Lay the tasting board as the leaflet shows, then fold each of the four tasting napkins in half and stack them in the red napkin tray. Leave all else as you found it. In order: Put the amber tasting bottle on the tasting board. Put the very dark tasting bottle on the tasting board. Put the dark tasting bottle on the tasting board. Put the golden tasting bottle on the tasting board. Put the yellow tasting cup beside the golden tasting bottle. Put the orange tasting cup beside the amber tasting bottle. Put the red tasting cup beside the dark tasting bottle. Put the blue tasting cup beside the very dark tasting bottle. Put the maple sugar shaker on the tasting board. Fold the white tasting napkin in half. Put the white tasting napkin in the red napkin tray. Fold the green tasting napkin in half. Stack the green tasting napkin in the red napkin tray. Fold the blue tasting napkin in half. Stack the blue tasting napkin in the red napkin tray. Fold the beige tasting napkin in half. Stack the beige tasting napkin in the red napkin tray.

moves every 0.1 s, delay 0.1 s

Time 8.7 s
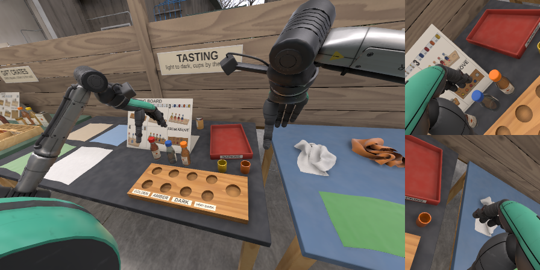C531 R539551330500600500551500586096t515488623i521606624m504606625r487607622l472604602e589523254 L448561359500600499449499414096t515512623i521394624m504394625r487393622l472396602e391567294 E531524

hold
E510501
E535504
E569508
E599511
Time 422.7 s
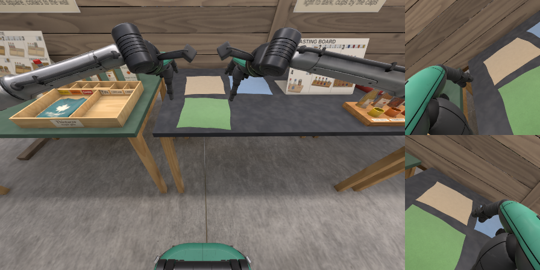C547 R524562369483593533500467594096t515488623i524606624m506606625r490540566l478539560e603533282 L472562370505594534500534406096t515512623i524394624m506394625r490460566l478460559e396538286 E500538

R502534530495500500500e484509513 L502535533495501500500e519509513
R501533527495500500500e484508512 L502533530496500500500e519508512
R501531524496501500500e484509512 L502532527496500500500e519509510
R501531521496501500500e484510510 L501532524496500499500e519510510
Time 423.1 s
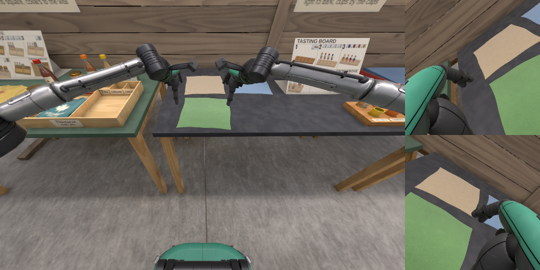C547 R525577381483595525500475597096t515488623i524606624m506606625r490540566l478539560e596537288 L473577383505597525499525403096t515512623i524394624m506394625r490460566l478460559e405542292 E500538

R501530519496500500500 L501531520496500499500
R501529514496500500500 L500530516496500500500
R501529511496500500500 L500529513496500500500
R500529508497500500500 L501529510496500500500
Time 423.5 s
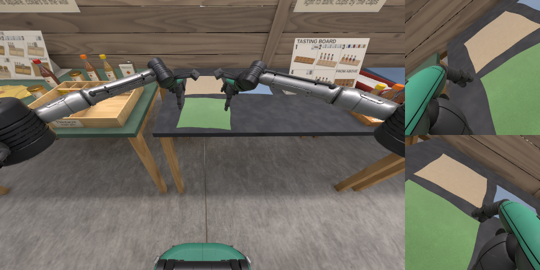C547 R525590389483597518501482598096t515488623i524606624m506606625r490540566l478539560e589541292 L474591392506598518499519402096t515512623i524394624m506394625r490460566l478460559e413546295 E500538

R500529507497500500500 L501529508496500500500
R500528506496501500500 L500528507497500500500
R499525504497500500500e489507504 L499524506498500500500
R499519502498500500500 L499519503498500500500
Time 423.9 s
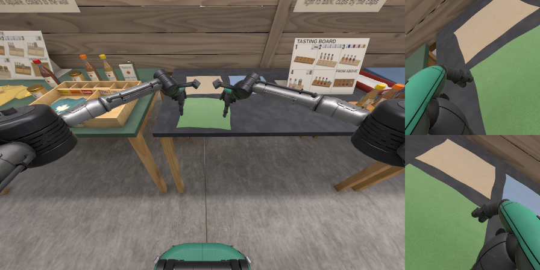C547 R525603392483598512501488599096t515488623i524606624m506606625r490540566l478539560e584547294 L474604396506599512499512401096t515512623i524394624m506394625r490460566l478460559e419551297 E500538

R501514501 L500514501
R500511500 L501511500
R500509500 L500509500
R500506500 L500506500
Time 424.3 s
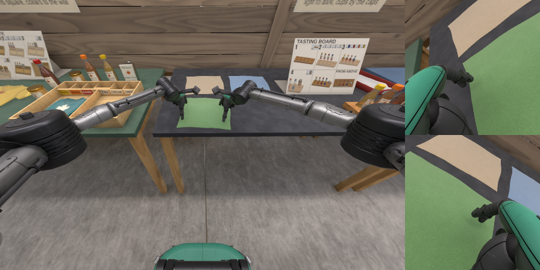C547 R525610393483598510501490599096t515488623i524606624m506606625r490540566l478539560e581549295 L474611397506599510499510401096t515512623i524394624m506394625r490460566l478460559e422554297 E500538

R500505500 L500505500
hold
R500503499 L500502499
hold
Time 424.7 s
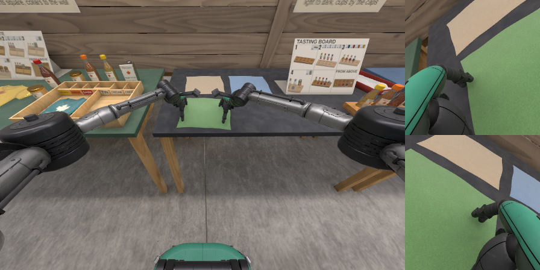C547 R525612393483598510501490599096t515488623i524606624m506606625r490540566l478539560e581550295 L474613397506599510499511401096t515512623i524394624m506394625r490460566l478460559e423555298 E500538

hold
Lt501501500
hold
Rt501499500
R500502498 L500502498
R500502496 L500502495t501502499e494498499
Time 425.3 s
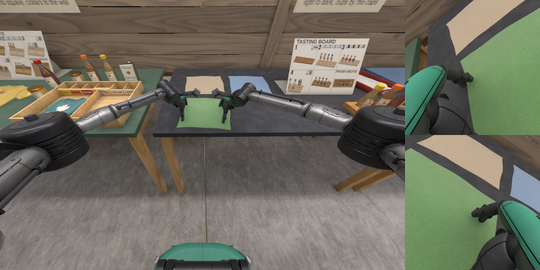C547 R525612393483598510501490599096t515489623i524606624m506606625r490540566l478539560e581550295 L474613397506599510499510401096t515511623i524394624m506394625r490460566l478460559e423555298 E500538

R500503493t501498499 L500502492
R500503490 L500502489t501503499
R500503489t500495498 L499502487
R500503488t500494498 L500502486t500504499
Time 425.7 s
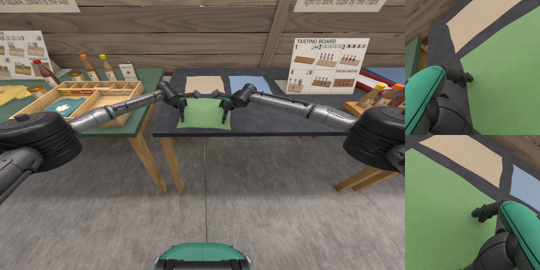C547 R525612390483598510501490599096t516492624i524606624m506606625r490540566l478539560e583550294 L474613393506599510499510401096t516510624i524394624m506394625r490460566l478460559e420554297 E500538

R500503488t499494498 L500502486t500506498
R500502488 L500503486
R500503488t498494498 L499503486t500507498
R500503488 L500503486
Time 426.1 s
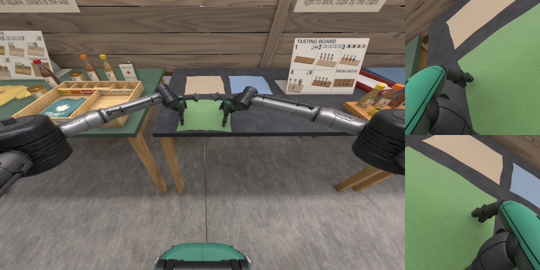C547 R525612386483598510501490599096t516489623i524606624m506606625r490540566l478539560e586550292 L474613388506599511499511401096t516510624i524394624m506394625r490460566l478460559e415555295 E500538

R501503488e508498496 L500503485t499506498
R500503488t498494498 L499503485t499506498
R500503488t498494497 L499503486
R500503488t498494498 L500503486
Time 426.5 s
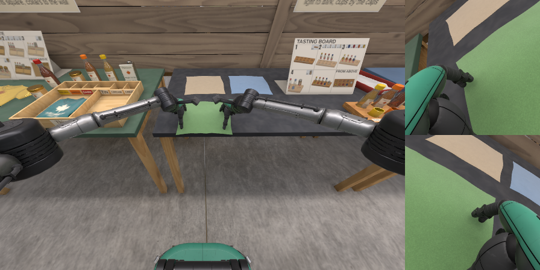C547 R525612382483598510501490599096t515489623i524606624m506606625r490540566l478539560e589549291 L474613382506599510499511401096t515512623i524394624m506394625r490460566l478460559e411555293 E500538

R500503489 L500503487e492498497
R500503491 L500503490
R500503494 L499503493
Lt500505498
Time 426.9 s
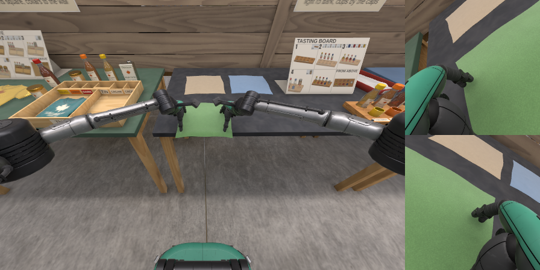C547 R525612378483598510501490599096t515488623i524606624m506606625r490540566l478539560e592549289 L474612378506599510499510401096t515512623i524394624m506394625r490460566l478460559e408554291 E500538

hold
hold
Rt499496498 Lt500503499
R500502498t500508502i500496501m500496500 L500502499t500494502i500504501m500505500
R500500498t500515502i500490501m500490500 L500500499t500488502i500510501m500511500
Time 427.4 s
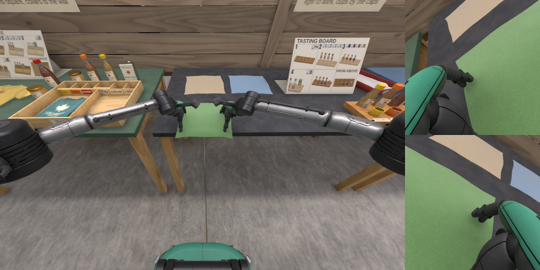C547 R525612378483598510501490599096t515488623i524606624m506606625r490540566l478539560e592549289 L474613378506599510499510401096t515514622i524394624m506394625r490460566l478460559e407554291 E500538

R501497499t500518502i500488501m500488500 L500497499t500487502i500512501m500513500
R501494500i500489500m500488500 L500494500t500488501i500512500m500512500
R500491499t500511500i500489500m500488500 L500491499t500489500i500511500m500512500
R500488496502500500500t500510500i500489500m500488500 L500489495502500500500t500489500i500511500m500512500
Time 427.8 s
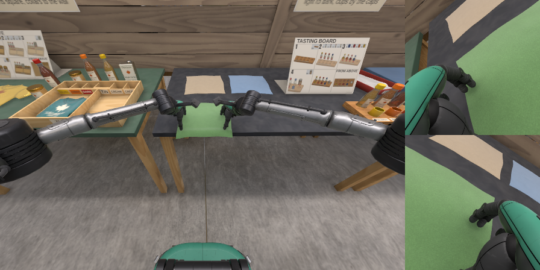C547 R525611377483598510501490599074t515504625i524592626m506593625r490540566l478539560e593549289 L474611377506599510499510401079t515501624i524408626m506407625r490460566l478460559e407554291 E500538

R501487490504500500500t500504500i500490500m500490500 L500487490504500500500t500487500i500505500m500505500
R501487482507500500500t500503500i500496500m500495500e515496489 L500487482507499500500t500495500i500505500m500505500
R500489476510500500500t500502500i500497500m500497500e519499485 L500488476510500500500t500496500i500504500
R499490474512500500500e519503484 L500491473512500500500t500499500i500501500m500501500
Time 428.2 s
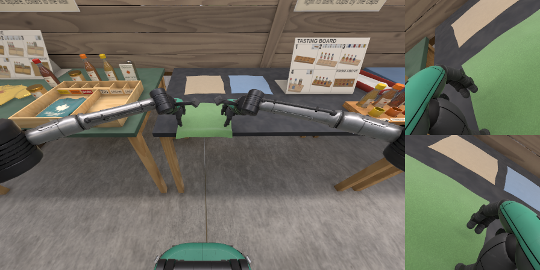C547 R526606373483597516501484599054t515512625i524580626m506581625r490540566l478539560e597548286 L474606373505599516499516401056t515488624i524417626m506417625r490460566l478460559e403553289 E500538

R500493475512500500500t500503499i500497499m500497499r500500499l501500499e517506484 L500494474512500500500t501490499i499504499m500504499r500500499l501500499
R500495477512500500500t500500499i500500499m500499500r500501500l501500500e514507485 L500495477512500500500t500498500i500501500m500501500r500500501l501501500
R500497479512500500500t500501500i500501500 L500497479512500500500t500494500i500504500m500504500r500500499
R500501481512500500500m500501500 L501501481512500500500t500503500i500499500m500499500r500500501l500500501
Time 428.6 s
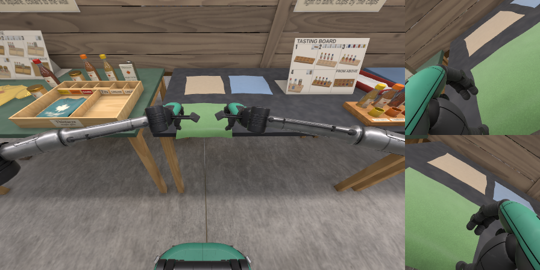C547 R526602363484593534501466594049t515515624i524578625m506578625r490540566l479539560e604549279 L474603363506594534499534406046t515483624i523422625m506421625r490460566l479461559e395555283 E500538

R500503484512500500500 L500503483512500500500i500499500m500499500
R499505485512500501500 L500505485512500500500
R500506486511500500500 L500506486512500500500
R500507487511500500500t500499500 L500507487511500500500
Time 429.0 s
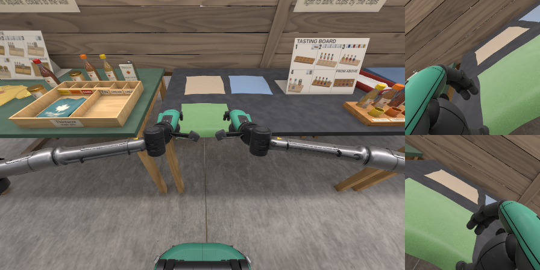C547 R525602357483585550501450586050t515515625i524580625m506579625r490541566l479539560e608555274 L474603356506586550499550414049t515485624i524421625m506421625r490460566l479461560e392559278 E500538

R500507488512500500500 L500507488512500500500e499509494
R500508489512500500500 L500508490512500500500
R500509491513500500500 L500509492512500500500
R500510494513500500500e496512498 L500510494513500500500
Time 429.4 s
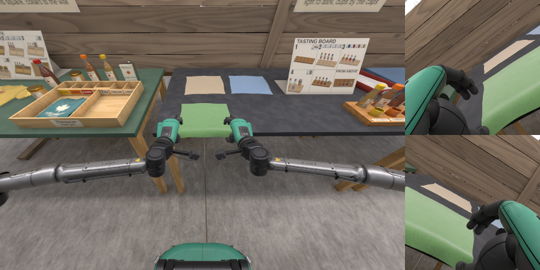C547 R525605352484575564501436577050t515514625i524580625m506579625r490541566l479539560e608560271 L474605352506576564499565424050t515486624i524421625m506421625r490460566l479461560e391564275 E500538

R500511496513500500500 L500511496514500500500
R500513497514500500500 L500513497514500500500
R500516498515500500500 L500515499514500500500
R500518500515500500500 L500519500515500500500
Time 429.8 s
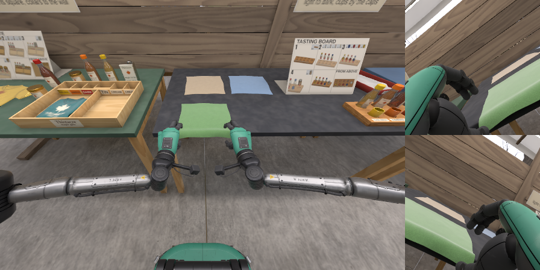C547 R526609351484561577501422562051t515514625i524580625m506579625r490541566l479539560e606566270 L474610350506562578499578438050t515486624i524421625m506421625r490460566l479461560e394570273 E500538

R500519501514500500500 L500519501514500500500e515516503
R500517501511500500500 L500517501511500500500e514512504
R500512501508500500500 L500512501508500500500
L500506500504500500500
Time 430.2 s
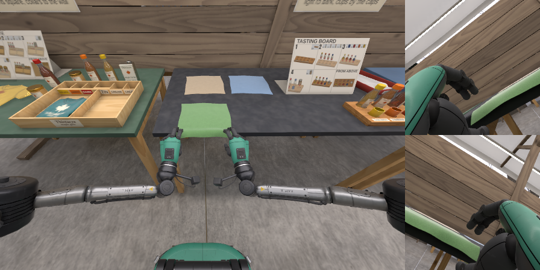C547 R525616351484545588500411546051t515514625i524580625m506579625r490541566l479539560e601573270 L474616351506546589499589454050t515486624i524421625m506421625r490460566l479461560e399576273 E500538

R500501500501500500500
hold
hold
R500500505 L500499505
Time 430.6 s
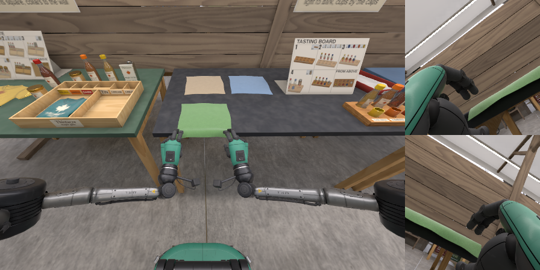C547 R525617351484542589500409542051t515514625i524580625m506579625r490541566l479539560e600575271 L474618351506542590499591458050t515486624i524421625m506421625r490460566l479461560e400577274 E500538

R500499510 L500499510
R500498514 L500498514
R500498515e495497507 L500498516
R500497514e496497507 L500497514
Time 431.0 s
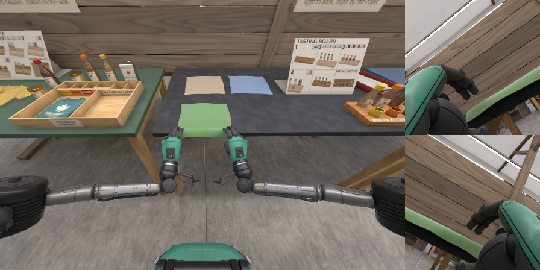C547 R526617356484542589500409542051t515514625i524580625m506579625r490541566l479539560e599575272 L474618356506542590499591458050t515486624i524421625m506421625r490460566l479461560e401577275 E500538

R500496511e497498505 L500496511
R500496506 L500496506
R500494503 L500494503
R500493500 L500493501
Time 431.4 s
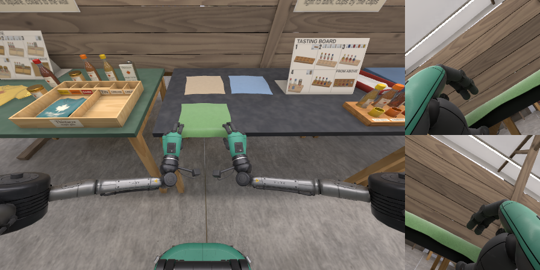C547 R525615360484542589500409542051t515514625i524580625m506579625r490541566l479539560e597574274 L474616360506542590499591457050t515486624i524421625m506421625r490460566l479461560e402577276 E500538

R500492499 L500492500
R500493499 L500492498
R500493498 L500493497
R500493497 L499493497
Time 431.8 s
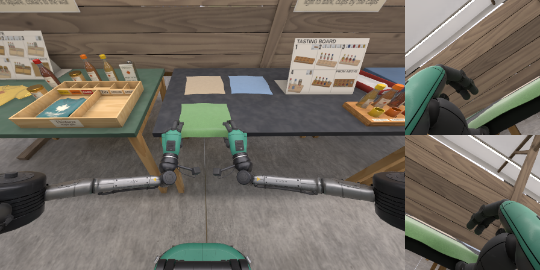C547 R525612360484542589500409542051t515514625i524580625m506579625r490541566l479539560e599573274 L474613359506542590499591458050t515486624i524421625m506421625r490460566l479461560e401576276 E500538

R501494497 L500494497
R500495498 L500495498
R500496498 L500496498
R500497499
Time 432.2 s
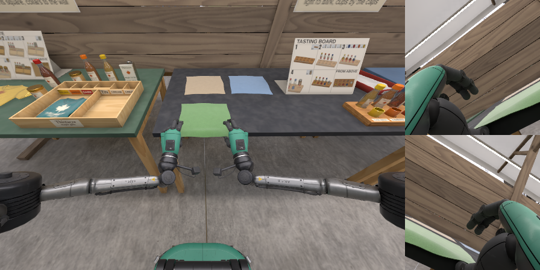C547 R525610359484542589500409542051t515514625i524580625m506579625r490541566l479539560e600572273 L474611359506542590499591458050t515486624i524421625m506421625r490460566l479461560e400575276 E500538

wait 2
R500500500
Rt500503500i500497500m500498500 Lt500497500i500503500m500502500
R500501500t500505500i500495500m500495500 Lt500495500i500505500m500504500
R500502499t500505500i500495500 L500501499t500495500i500505500m500504500
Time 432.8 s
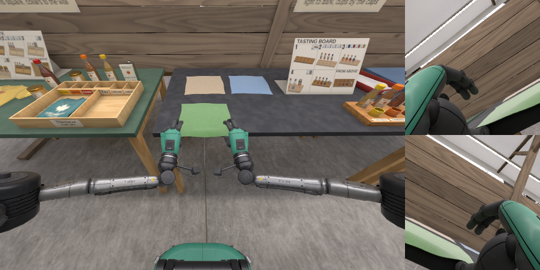C547 R526609359484542589500409542050t515514625i524579625m506579625r490541566l479539560e600572273 L474611358506542590499591458049t515485624i524421625m506421625r490460566l479461560e400575275 E500538

R500502499t500505500i500495500m500496500 L500502499t500496500i500505500m500504500
R500502499t500504500i500495500m500496500 L500502499t500496500i500505500m500504500
R500502499t500504500i500495500m500496500 L500502500i500505500m500504500
R500502499t500504500i500495500m500496500 L500502500t500497500i500505500m500504500
